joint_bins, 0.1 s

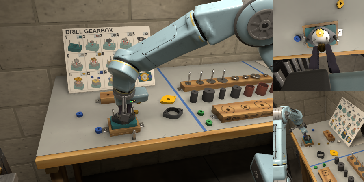R joints -5 38 -13 87 -22 54 49, 650 -78 91, 13 -25 -96, -89 -46 0, 16. Torso joints 472. Base. Camera 505 486 506, 15 -85 -50, -98 -18 1

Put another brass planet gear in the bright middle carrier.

128 129 128 128 128 127 129 0 128 128 128 128
